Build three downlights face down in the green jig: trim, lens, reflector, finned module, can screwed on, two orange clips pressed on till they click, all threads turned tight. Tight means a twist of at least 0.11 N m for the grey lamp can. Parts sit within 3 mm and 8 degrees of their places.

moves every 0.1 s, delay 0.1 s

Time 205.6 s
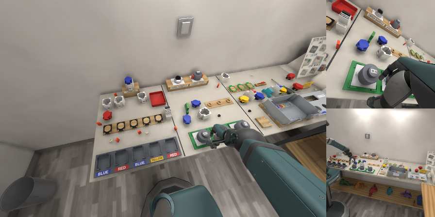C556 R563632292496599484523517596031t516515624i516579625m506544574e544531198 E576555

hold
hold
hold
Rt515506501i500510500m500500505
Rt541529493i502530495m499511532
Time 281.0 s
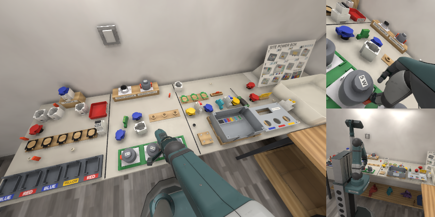C556 R498645292493600496472502596015t515526624i516569625m506543574e537532209 E576555

hold
R501516501t502499501
R500516503t502498501
R501516503t502497501
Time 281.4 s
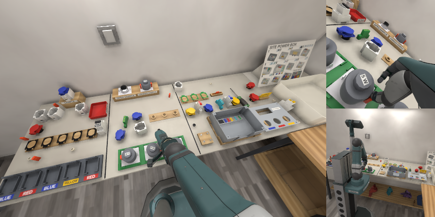C556 R498645292492600496472501596013t514528624i516569625m506543574e538532209 E576555

R501516502
Rt502499501
Rt502499501
R502514500
R502503500t503499501
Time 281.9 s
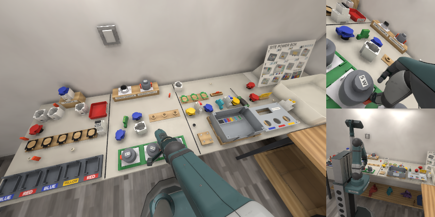C556 R498645293493600496472502596016t514525624i516569625m506543574e537532209 E576555

R502489501
R502471506t502498501
R503458513502502501500
R506468530501504500500t499500500
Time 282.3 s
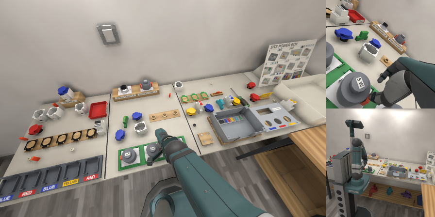C556 R498640293493600497472501596017t517524625i516569625m506543574e540532204 E576555

R509484546500506500500
R510496554500507500500t498501499
R511499555501507500500
R512500555501506500500
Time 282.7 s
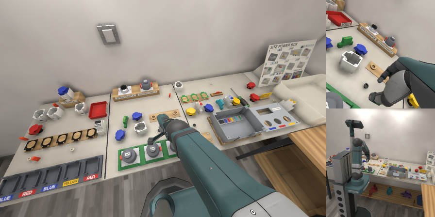C556 R501631309492600497479501598017t516525625i516569625m506543574e538533211 E576555

R512501555501506500500
R512501556501505500500
R512501555501505500500
R512500555501505500500
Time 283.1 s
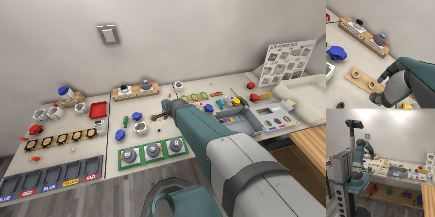C556 R505631331492600498487501599016t515525624i516569625m506543574e535538228 E576555

R512500555501504500500
R511500555501504500500
R511501556501504500500
R511501555501504501500
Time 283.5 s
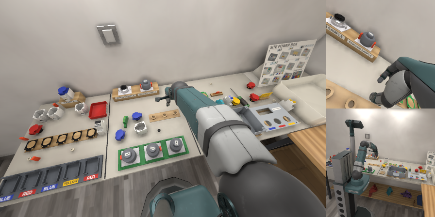C556 R509631354492600499493501600016t515525624i516569625m506543574e534548245 E576555

R511502555501504500500
R511507553501503500500
R509513548501502500500
R507520532501502500500
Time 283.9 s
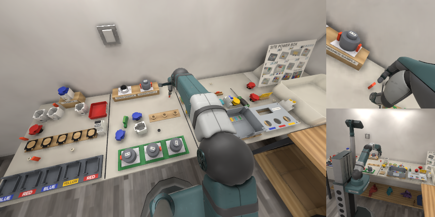C556 R513632376491600499498501600016t515525624i516569625m506543574e534564262 E576555

R504522517
R501514506
hold
hold
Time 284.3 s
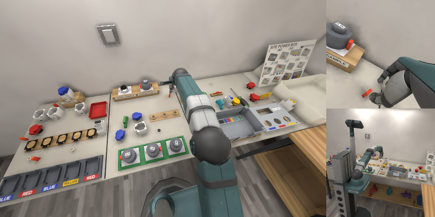C556 R515640385491600499500501600016t515525624i516569625m506543574e534576270 E576555

hold
R501505500501506505500
R502509499501512509500
R502511499501515511500
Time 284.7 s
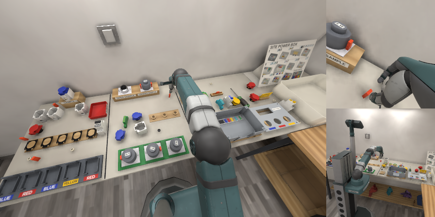C556 R515640385489599500502500600016t515525624i516569625m506543574e534575269 E576555

R502511499501514511500
R502513499502513510500
R502514499502511509500
R502515500
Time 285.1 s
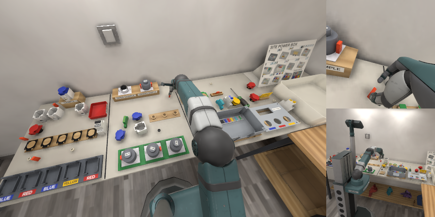C556 R515645385474596506522500598016t515525624i516569625m506543574e535573268 E576555

R501515500501502502500
R501510500
hold
hold
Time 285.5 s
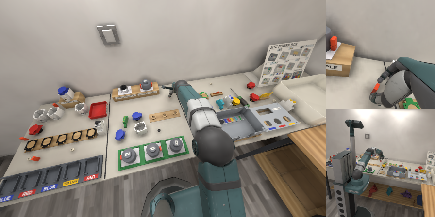C556 R515651385470595509528500596016t515525624i516569625m506543574e535574269 E576555

Rt500504500i499495500
hold
Rt500504500i500495500
Rt500504500i501494500
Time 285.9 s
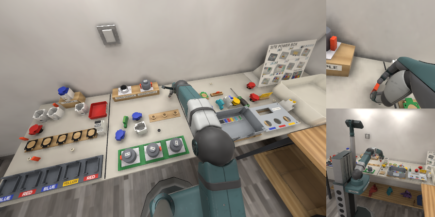C556 R515650386470595509528500596011t515528624i515565625m506543574e535574269 E576555

Rt500504500i501495500
Ri500495500
Rt500500499i500498500
Rt500501499i500497499m500500499
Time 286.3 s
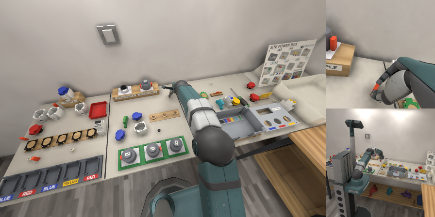C556 R515650386470595509528500596007t515531624i515561626m506543574e535574269 E576555

R500500500500499499500t500503499i500496499m500500498
R499501500499495496500t500504500m500500497
R498501500498490492500
R498501501498488490500
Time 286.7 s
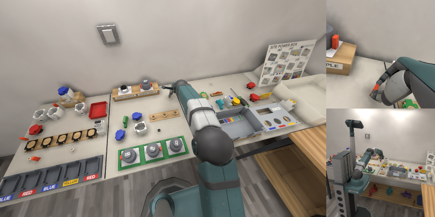C556 R515651386473596507523500597006t515530624i515560626m506544572e535575269 E576555

R498502501498487490500m500500499
R498503500498487490500
R498503500499487490500
R498502500500487490500
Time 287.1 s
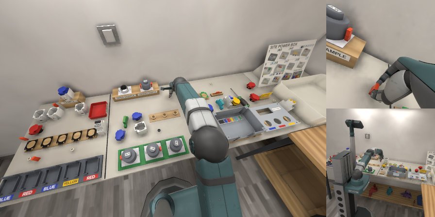C556 R515651386487599501505500600006t515531625i515560626m506544571e534578271 E576555

R498501500500487490500
R498501500501487491500
R498502500501488491500
R498502499501492494500
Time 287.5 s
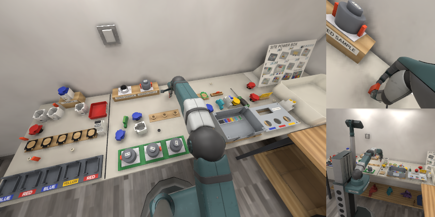C556 R515652386500600500486500599006t515531625i515560626m506544571e533580272 E576555

R499501500
hold
hold
hold
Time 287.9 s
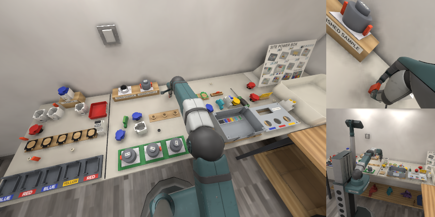C556 R514652386504600501481500598006t515531625i515560626m506544571e533581272 E576555

hold
R501500499
hold
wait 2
R500488500
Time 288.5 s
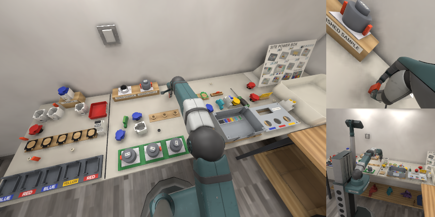C556 R515652386504600501481500598006t515531625i515560626m506544571e533580272 E576555

R500473500
R500458499500500500500
R500452495
R501454482
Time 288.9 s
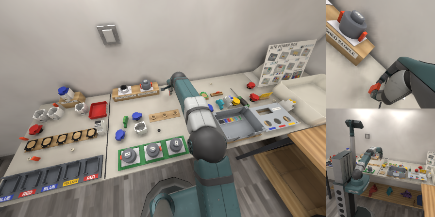C556 R515643386504600501481500598006t515531625i515560626m506544571e533578270 E576555

R502463467
R502477454
R502490447499499500500
R503497445
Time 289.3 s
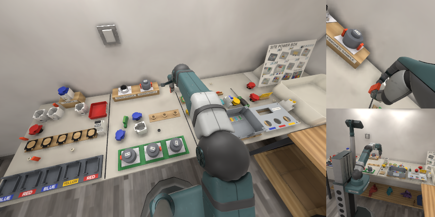C556 R515628374504600501481499598006t515531625i515560626m506544571e535561259 E576555

R503499444499499500500
R503500444
R502501444499499500500
R502500445499498500500
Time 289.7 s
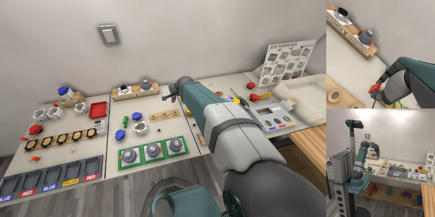C556 R517627351504600502480499598006t515531625i515560626m506544571e537545241 E576555

R502500445
R502500444
R502500444499498500500
R502500444
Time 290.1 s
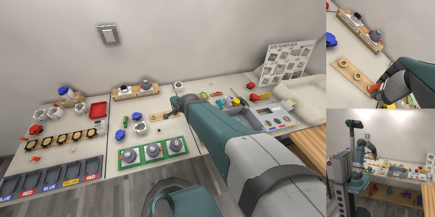C556 R518627329504600502479499598006t515531625i515560626m506544571e539536222 E576555

R502500445499498500500
R502500447499498500500
R502500449
R502500458499498500500
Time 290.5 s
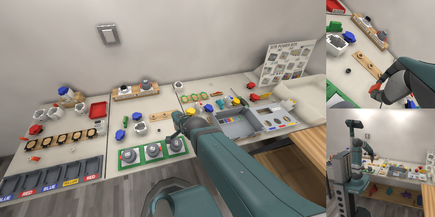C556 R519627306504600502476499597006t515531625i515560626m506544571e542531202 E576555

R501500469
R500500484
hold
hold
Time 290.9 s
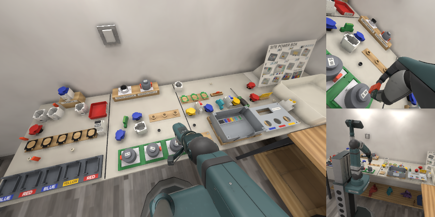C556 R520627293504600502474499597006t515531625i515560626m506544571e545531190 E576555

hold
hold
hold
B496500499
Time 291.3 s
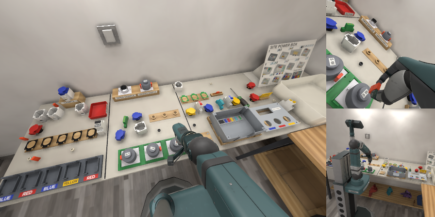C556 R520627293504600501474500597006t515531625i515560626m506544571e544531190 E576555

B485500497
B473500495
B469500494
B479500496
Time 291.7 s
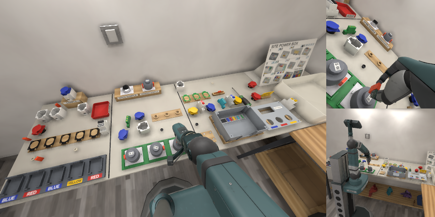C556 R520627293504600501474500597006t515531625i515560626m506544571e546531190 E576555

hold
hold
hold
hold
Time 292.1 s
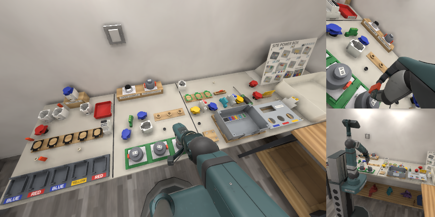C556 R520627293504600501474500597006t515531625i515560626m506544571e544531190 E576555

hold
hold
hold
R498515499t501505499i501496499
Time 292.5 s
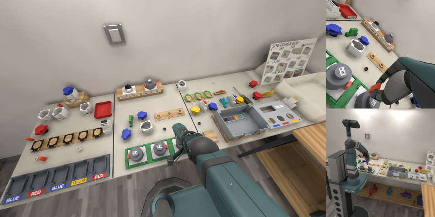C556 R520627293504600501474500597006t515531625i515560626m506544571e544531190 E576555

R497531499500500501500t501506498i501495498m500500498
R498538500500501501500t501507498i501494498m500500497
R499534500
R501529499m500500498
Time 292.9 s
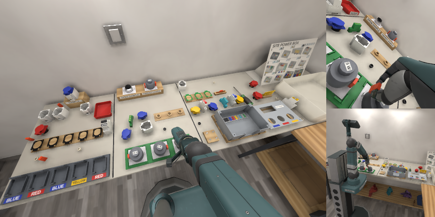C556 R519639293503600501475500597006t515531624i516560625m507544568e543531196 E576555

R501524499500501500500
R501518500
R500513500
R500507500500500500500
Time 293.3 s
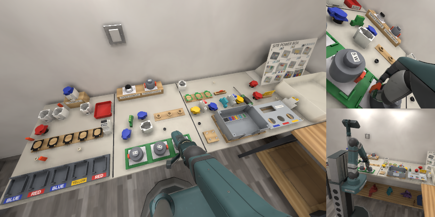C556 R520648292503600501476500597006t515531624i516560625m507544567e541532205 E576555

hold
hold
hold
Rt500503499i500497499
Rt501500500i500499500
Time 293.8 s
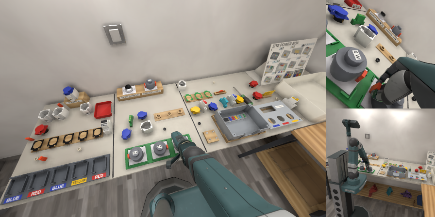C556 R520649292503600501476500597006t515531624i516560625m507544567e541532207 E576555

Rt500498500i500502500
Rt500496500i500504500
Rt500493500i500508500m500500502
hold
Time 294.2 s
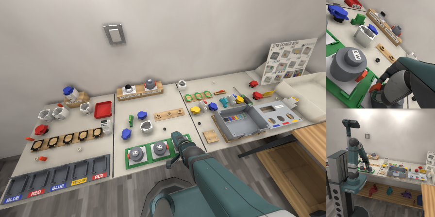C556 R520649292503600501476500597009t515529624i516562626m507544567e541532207 E576555

Rt500497500m500500502
Rm500500502
Rt500501500m500500502
Rm500500502
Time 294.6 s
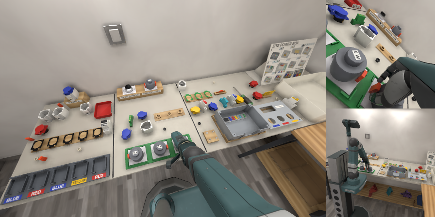C556 R520649292503600501476500597017t515524624i516569626m507544570e541532207 E576555

R500496502m500500502
R499488506m500500502
R497484510m500500502
R496487512m500500502
R496496511500499500500
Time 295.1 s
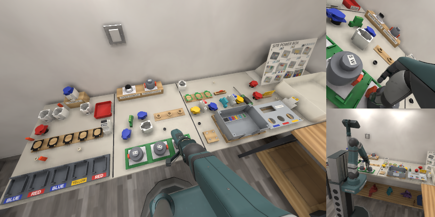C556 R519646295503600501476500597017t515525624i515569626m507544573e541532205 E576555

R498505506
R499511502
R500515499t499500500
R500516501
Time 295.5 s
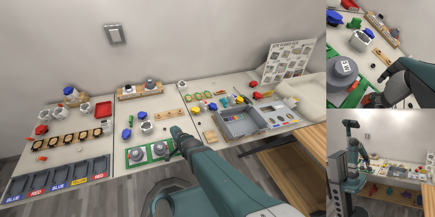C556 R518645298503600501475500597016t517525624i515569626m507543574e541532208 E576555

R500515503
R500515504t499501501
hold
R501515500t499504501
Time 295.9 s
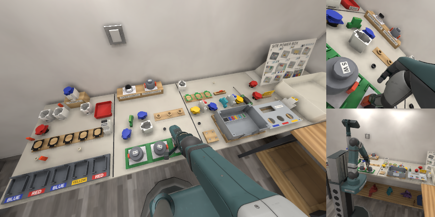C556 R517645299503600499475501597020t515521624i515569626m507543574e540532210 E576555

R502516496t499506501
R503516493t500507500
R504516492t500507500
R503516494
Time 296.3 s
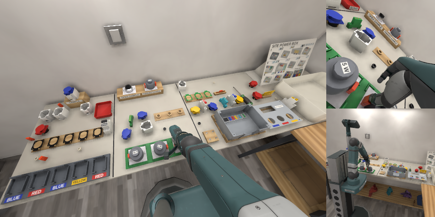C556 R517645299503600499475502597017t515524625i515569626m507543574e540532209 E576555

R502515496
R501516499t499499501
R501516502
R501516503t500497501
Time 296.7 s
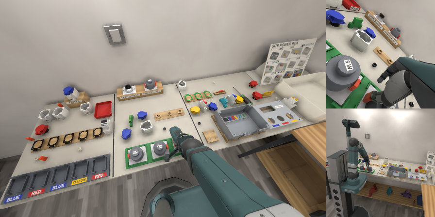C556 R518645297503600500475501597012t515529624i515569626m507544574e541532208 E576555

Rt500497501
hold
hold
R502503500t500499501
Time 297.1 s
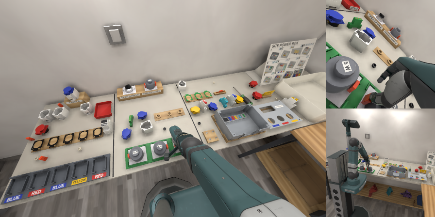C556 R517645298503600499475501597016t515526624i515569626m507544574e540532209 E576555

R502490500
R506471504502503501500t500498501
R512458509502507503500
R524467521501512503500
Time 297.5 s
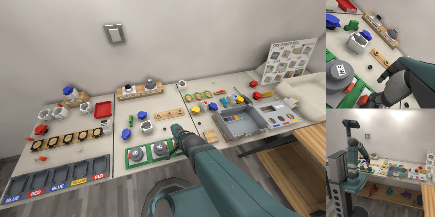C556 R519637299502600500478500597017t515524625i516569626m507544574e542532204 E576555

R535484532500515504500t500501499
R542496537499517504500
R545499537500517504500
R545500536501516504500
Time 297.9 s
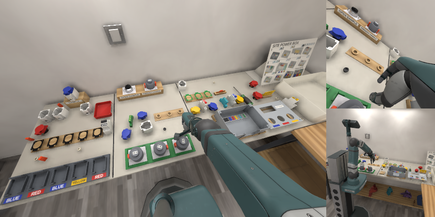C556 R532631311496600499499501600016t515525624i516569626m507544574e543532206 E576555

R542501535501515503500
R535501528501512503500
R527501520501508502500
R516500510501504501500
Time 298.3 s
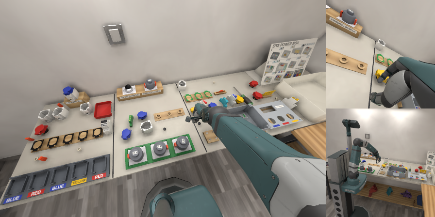C556 R546631324491600501518500598016t515525624i516569626m507544574e545534217 E576555

hold
R502500500
R501500500500500500500
hold
